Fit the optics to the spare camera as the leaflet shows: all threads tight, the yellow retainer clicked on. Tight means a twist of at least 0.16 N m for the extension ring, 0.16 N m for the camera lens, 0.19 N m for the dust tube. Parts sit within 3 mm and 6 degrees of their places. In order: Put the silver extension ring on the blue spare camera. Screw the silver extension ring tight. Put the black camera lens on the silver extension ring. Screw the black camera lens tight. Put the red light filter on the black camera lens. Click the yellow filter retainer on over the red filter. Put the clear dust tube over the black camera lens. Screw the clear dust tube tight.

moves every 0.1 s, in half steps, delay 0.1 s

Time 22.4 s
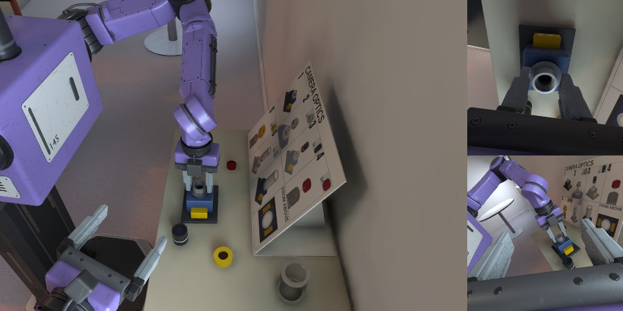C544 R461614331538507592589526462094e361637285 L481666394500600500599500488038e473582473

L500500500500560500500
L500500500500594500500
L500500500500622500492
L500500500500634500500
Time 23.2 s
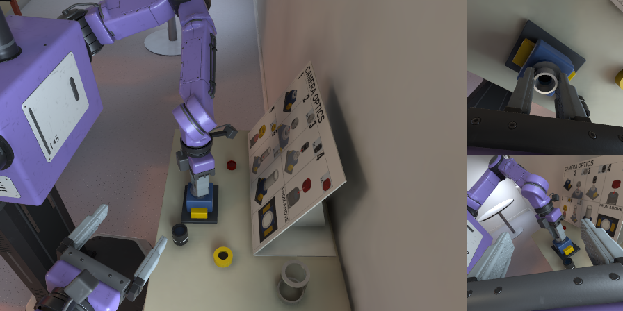C544 R461614331538507592589526462094e361637285 L481666394500600500528500404031e473580472

L498500501500642500500
L498500501500640500500
L499500503500640500500
L499500503502640499500
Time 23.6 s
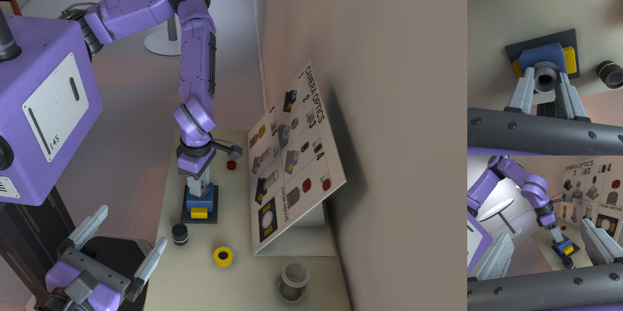C544 R461614331538507592589526462094e361637285 L481666394500600500450500414031e473579472

L499500503502642499500
L499500503502642499500
L499500503502642499500
L499500503502640499500
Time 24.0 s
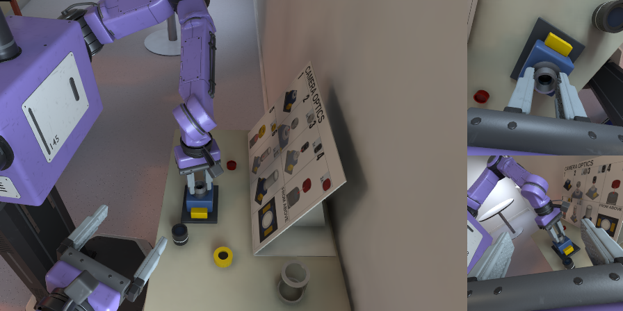C544 R461614331538507592589526462094e361637285 L481666394500600500403500477031e472578471

L499500503502640499500
L501500502502640499500
L501500502502642499500
L501500502502642499500
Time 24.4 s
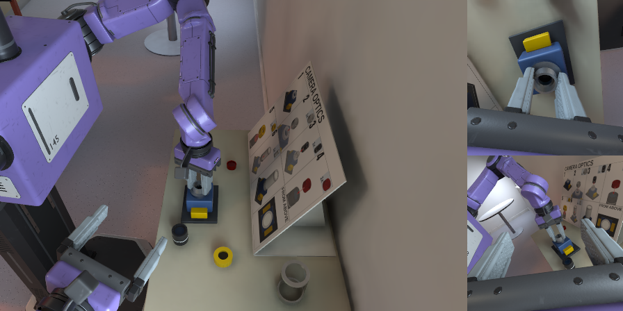C544 R461614331538507592589526462094e361637285 L481666394500600500416500555031e472578471

L501500502502642499500
L501500502500640500500
L501500502500640500500
L501500502500640500500
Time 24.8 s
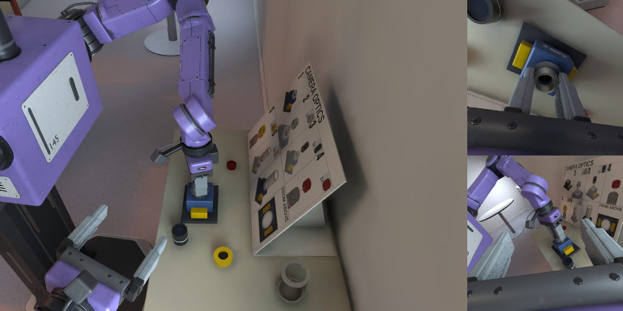C544 R461614331538507592589526462094e361637285 L481666394500600500482500598031e472577471

L501500502502642499500
L501500502502642499500
L501500502502616499500
L501500502502574499500
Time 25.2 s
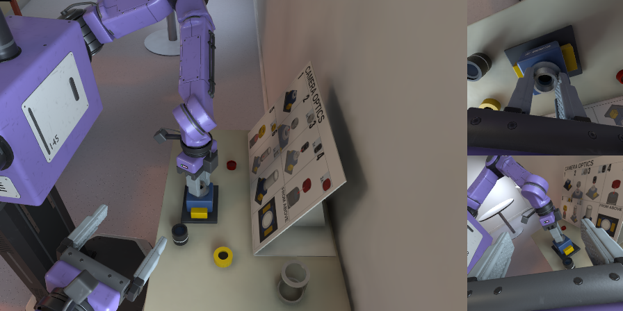C544 R461614331538507592589526462094e361637285 L481666394500600500559500580031e472577471

hold
hold
hold
hold
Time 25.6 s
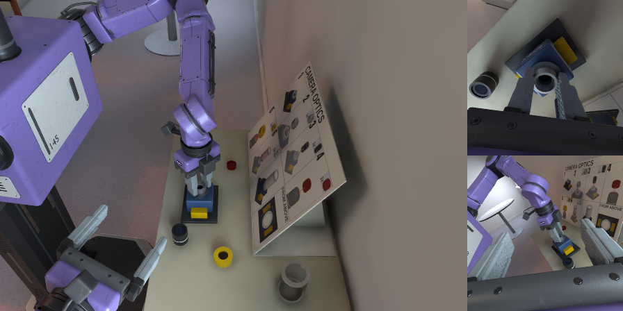C544 R461614331538507592589526462094e361637285 L481666394500600500576500565031e472577470

L501500502502480499510e497492495
L501500502502458499500
L500500500500420500500
L499500498500390500500
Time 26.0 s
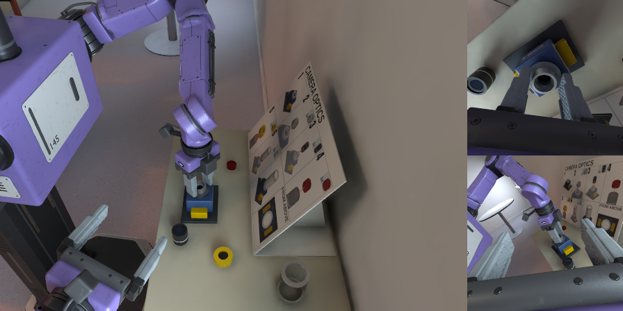C544 R461614331538507592589526462094e361637285 L481666395500600500566500575041e472576470

L499500498500370500500
L500500500500362500500
L500500500500360500500
L499500503499360498500
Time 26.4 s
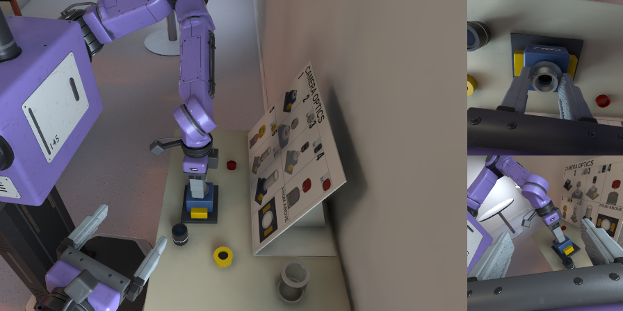C544 R461614331538507592589526462094e361637285 L481666394500600501500499600041e472576470

L498500501499360498500
L498500501499358498500
L500500500498358501500e500500500
L500500500498358501500
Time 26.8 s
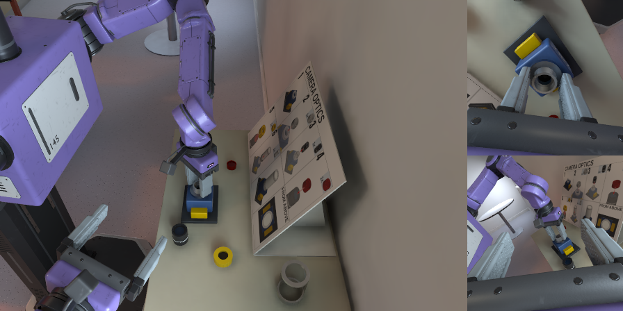C544 R461614331538507592589526462094e361637285 L481666394501600500427500568041e472577470

L500500500500360500500
L500500500500360500500
L500500500500360500500
L500500500499358498500
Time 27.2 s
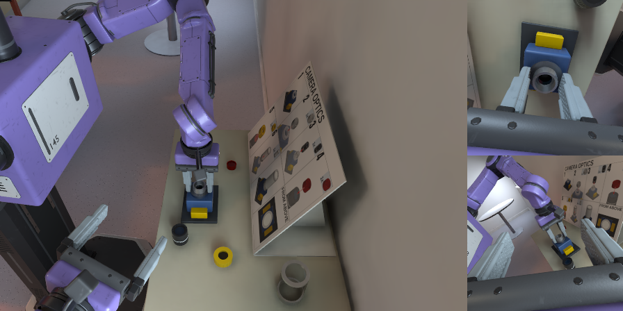C544 R461614331538507592589526462094e361637285 L481666394500600500400500494041e472577470

L500498500499358498500
L500498500500360500500
L500498500500360500500
L500500500500360500500
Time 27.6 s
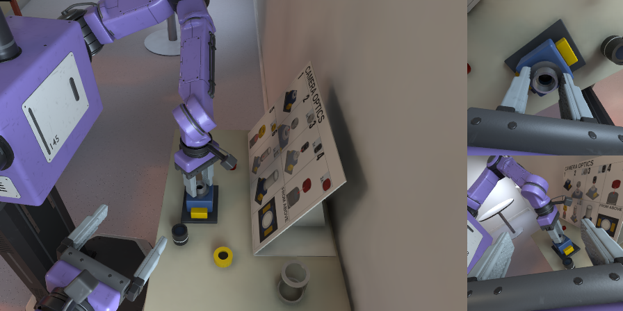C544 R461614331538507592589526462094e361637285 L481666394500600500436500424041e472578471

L500500500500358500500
L500500500500358500500
L500500500500358500500
L500500500500360500500e501502502
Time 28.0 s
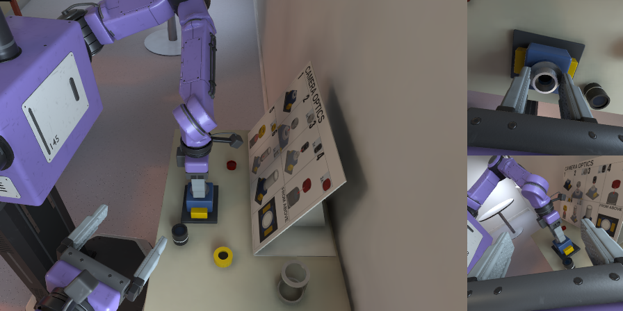C544 R461614331538507592589526462094e361637285 L481666394500600500512500401041e473579471

L498500501500360500500
L499500503500360500500
L498500501500360500500
L500500500500366500500
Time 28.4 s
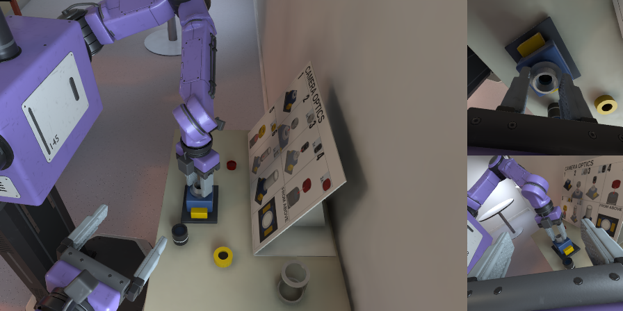C544 R461614331538507592589526462094e361637285 L481666394500600500580500440041e473580472

L500500500500404500500
L500500500500448500500
L500500500
hold
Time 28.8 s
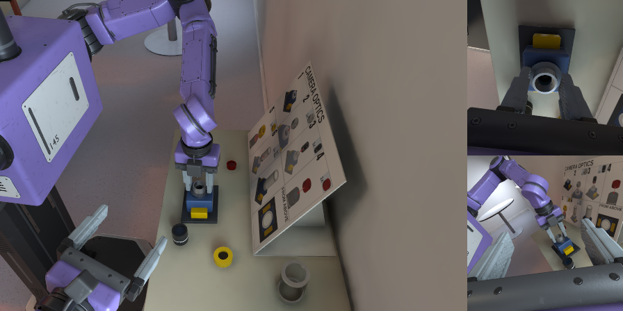C544 R461614331538507592589526462094e361637285 L481666394500600500599500488041e473582473

hold
L500500500500518500484
L500500500500542500500
L500500500500578500500
